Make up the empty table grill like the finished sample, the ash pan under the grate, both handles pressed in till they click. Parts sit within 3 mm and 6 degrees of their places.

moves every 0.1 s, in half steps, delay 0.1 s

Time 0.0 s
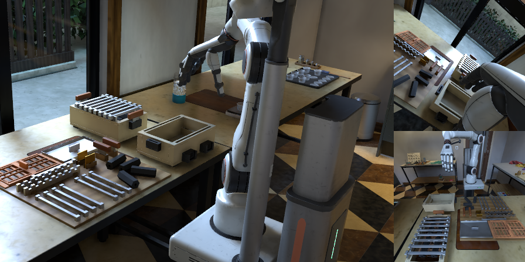C522 R513631677500600500417500556136t521485675i530648677m506649678r482650673l460647646e547577560

hold
B502504500
B506515500
B511530500
B515542500
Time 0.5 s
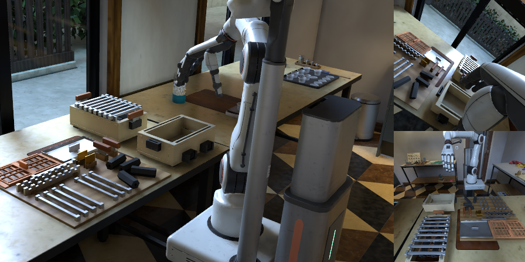C522 R508631674499600500417500556136t521484675i530648677m506649678r482650673l460647646e541577556

B518550500
B519552501
B518549501
B515541500
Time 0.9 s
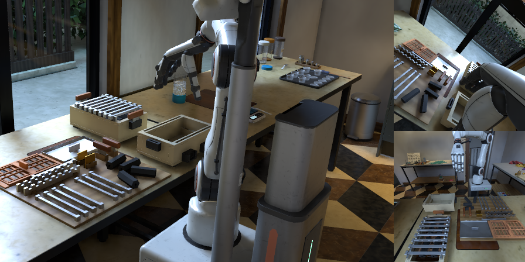C522 R488631659500600500417500556136t521484675i530648677m506649678r482650673l460647646e522577543

B512531500
B507517500
hold
hold
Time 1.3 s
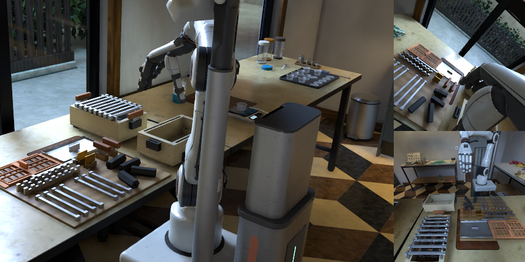C522 R481631654501600501417500556136t521484675i530648677m506649678r482650673l460647646e515577537

hold
hold
hold
R500498500
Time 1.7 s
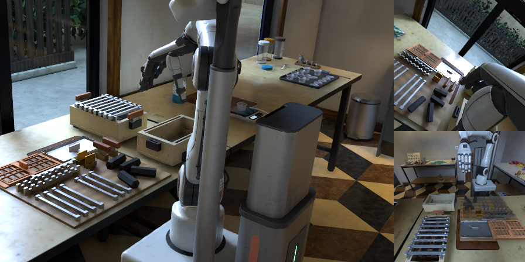C522 R481631654500600500417500556136t521484675i530648677m506649678r482650673l460647646e515577537

hold
Re500512500
Re500520503
Re500524503
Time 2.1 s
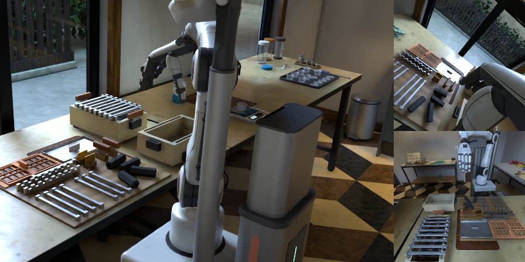C522 R481631654500600500417500556136t521484675i530648677m506649678r482650673l460647646e515580538

Re499526504
R500498500e500530506
Re499534507
Re500536508
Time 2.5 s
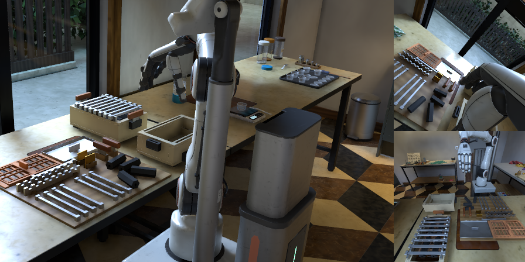C522 R481630654500600501417500556136t521484675i530648677m506649678r482650673l460647646e515586539

Re499538510
Re500538511
Re500538511
Re499538513
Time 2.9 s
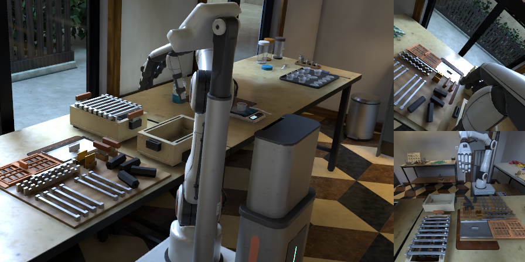C522 R481630654500600500417500556136t521484675i530648677m506649678r482650673l460647646e515594541

Re499538513
Re501538514
Re499538516
Re499538516
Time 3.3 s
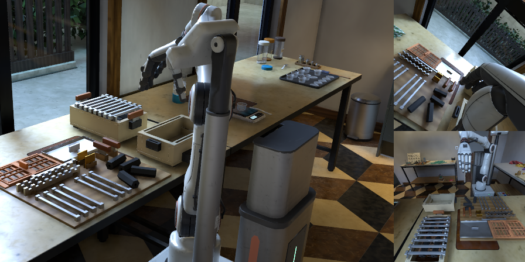C522 R481630654500600500417500556136t521484675i530648677m506649678r482650673l460647646e515603543

R500500500e501532514
Re499526513
Re499522510
R500502500
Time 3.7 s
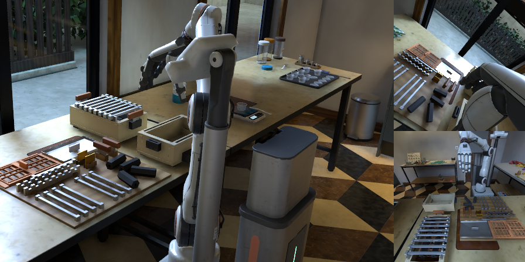C522 R481630654500600500417500556136t521484675i530648677m506649678r482650673l460647646e514609546

Re500512506
hold
hold
hold
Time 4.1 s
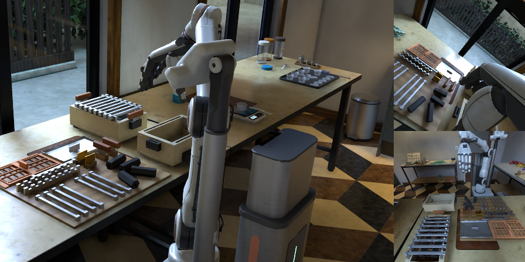C522 R481631654500600500417500556136t521484675i530648677m506649678r482650673l460647646e514611547

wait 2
Rr500498500
Ri502500500m501500500r500472500l501489505
Ri503500500m502500500r501427480l505450508
Ri503500500m503500500r503414438l510415480
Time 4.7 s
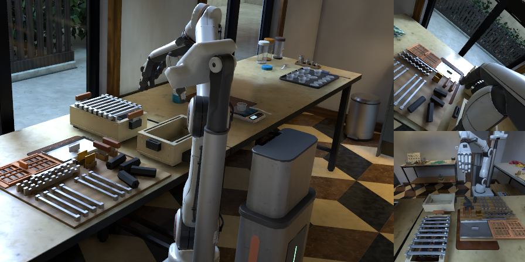C522 R481631654500600500417500556136t521485675i532648677m507649678r482614671l462629653e514611547

Rr503443427l509424439
Rr503481451l507463438
Rl501496461
Rr500500497l500501491
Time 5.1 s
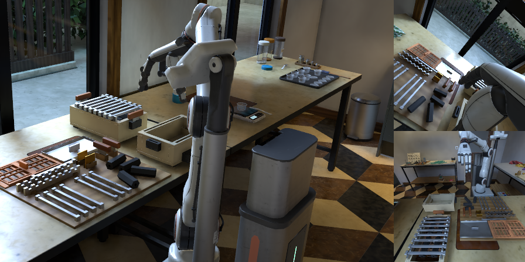C522 R481631654500600500417500556136t521484675i533648677m509649678r486556600l470554590e514611547

R497502503t500502501i500494501m500497500r500501494l500501494
R482512511t500508501i500489501m500492500
R463526520501500501500t500513501i500486500m500488500
R447540530t500514501i501489500m500488500
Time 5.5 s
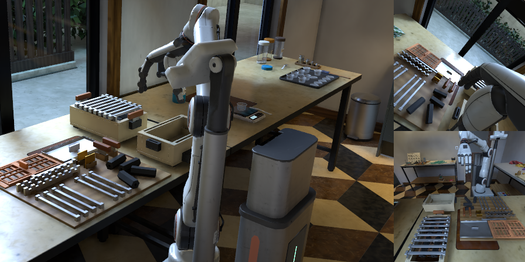C522 R477633657500600501417500556127t521490676i533636678m509641678r486557594l470555585e515610548

R436546536503500503500i501489500m500488500
R429550541i500487500m500488500
R427552541504502504500t500500498i500488500m500488500
R427554541t500501498i500488500m500488500
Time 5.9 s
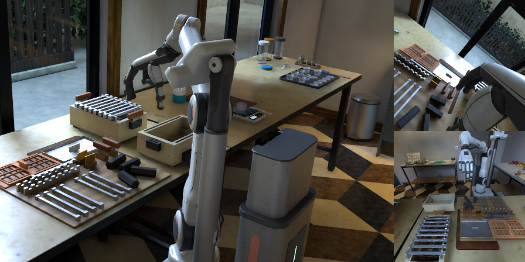C522 R463644665499600501418499557101t522501677i534621678m509626678r486557594l470555585e515610554

R427554541503500506500t500507499i500488500m500488500
R428554542503500506500t500511500i500488500m500488500
R429554541t500512500i500488500m500488500
R429554541506502505500t500512500i500488500m500488500
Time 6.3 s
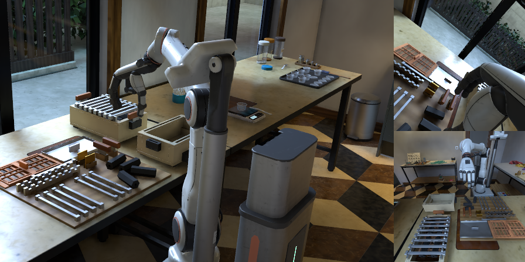C522 R447656675497600502418497557075t522511677i534606678m509610678r486557594l470555585e512610564

R429552541t500511500i500488500m500488500
R429554541506500505500t500511500i500488500m500488500
R429554541t500511500i500495500m500488500
R429556541504500504500t500511500i500494500m500490500
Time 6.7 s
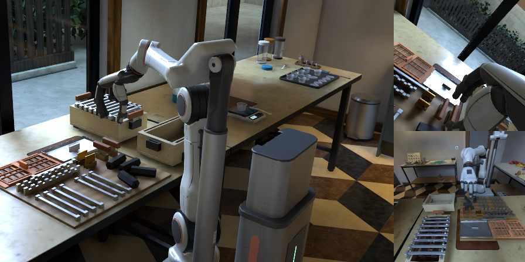C522 R431668684495600504418494557047t522525677i534592678m509595678r486557594l470555585e507612574

R429556541504502504500t500512500m500495500
R429556541504502507500t500512500m500497500
R429556541t500512500
R431558539504500504500t500503499i500497499m500497499r500500499
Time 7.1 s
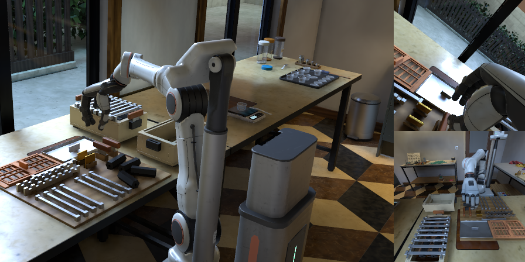C522 R415680693493600505418492557027t522540677i534588678m509589678r486557594l470555585e499615585

R431560539504500504500t501512496i499492498m500493497r500501497l501501497
R439556536506502505500t499503500i500501500m501500500r500501500l501500500
R446554532t500509498i499498499m500498499r500500499l500500499
R458546524t501514496i499495498m500495498r500500496l500501497
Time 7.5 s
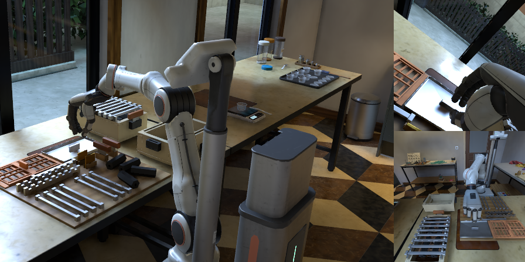C522 R401693702492599507419490557017t522547675i533586677m509586677r486557593l470555584e491622596

R475536515t500496501i500502501m500502501r500500501l500500501
R490518507t499493503m500505502
R499504501t499490504
hold
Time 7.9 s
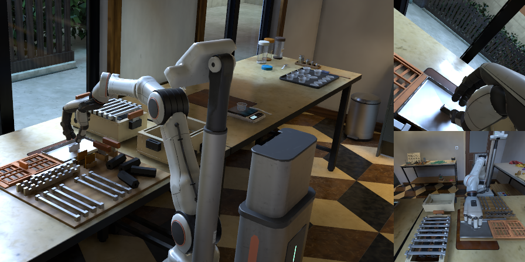C522 R398698704491599507419489557021t521545676i533587678m509588678r486557594l470555584e488624598

R501498499501500501500
hold
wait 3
R501496499
R503494500
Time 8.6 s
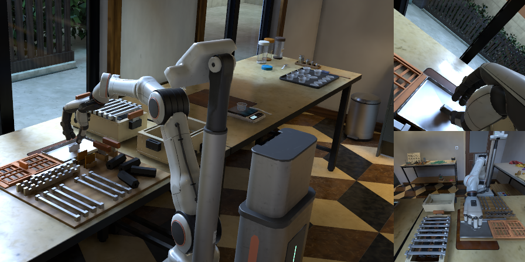C522 R398698704491599508419488557022t521545677i533588678m509588678r486557594l470556584e488624598

hold
R501498499
hold
hold
R501516496
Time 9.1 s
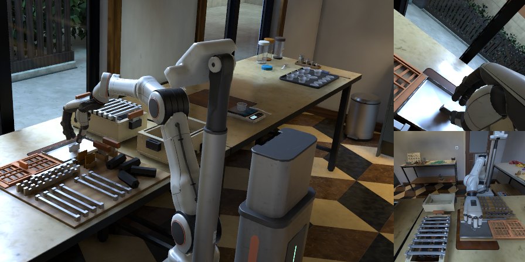C522 R398698704491599508419488557022t521545677i533588678m509588678r486557594l470556584e489624598

R500536494499500501500
R498542496
R501534499
R501516499501500501500
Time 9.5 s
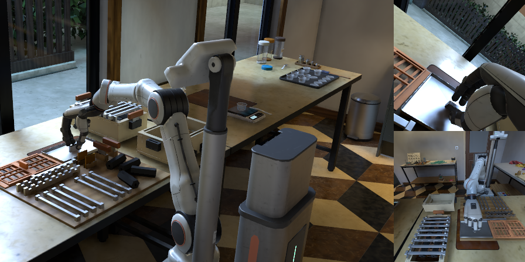C522 R398706704490599507419488557022t521545677i533588678m509588678r486557594l470556584e488624599

hold
R501500499
hold
Rt500504500i500497500m500497500
Rt500506500i500494500m500495500
Rt500506500m500495500
